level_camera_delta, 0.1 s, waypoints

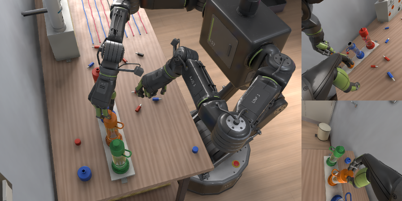R -145 902 601, 2 100 2, -42 2 -91, 16, tips 15 31 124, 24 61 125, 6 63 125, -10 43 56, -22 42 51. L 10 917 698, 0 100 2, 100 0 10, 60, tips 15 -9 124, 24 -84 125, 7 -85 126, -10 -40 66, -21 -39 60. Base. Camera 1120, 0 81 58, 100 0 0

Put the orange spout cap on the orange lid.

R501501500500500500486t501517495i499492498m500491496r500500500l501499501 L500500499498500500501t500500500i500500500m500500500r500499499l500500500 B500500500
